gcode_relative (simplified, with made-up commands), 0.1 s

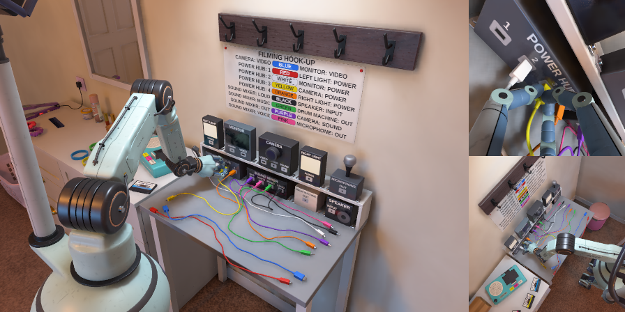R 647 212 50, 87 -8 -48, 14 -90 41, 3, tips 0 -13 146, 0 0 140, -11 9 146. Base. Camera -289 -666 863, 65 56 -51, 64 -77 -4

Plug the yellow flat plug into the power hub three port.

G91 G1 X1.4 Y-0.1 Z-0.2 A0.0 B0.0 C0.0 S4.5
